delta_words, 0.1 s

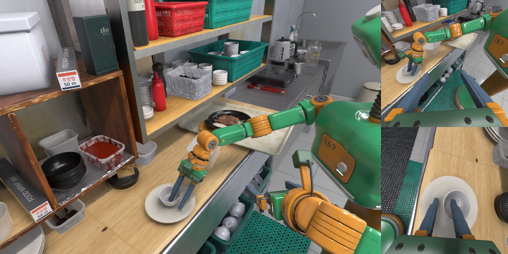R -67 591 526, -46 84 -28, -79 -24 57, 30. L 164 387 376, -4 54 84, 100 -4 7, 80. Camera 623, -2 51 86, 100 4 0

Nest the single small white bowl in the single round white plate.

R right 2 up 3 tipaway 0 L right 0 tipaway 0
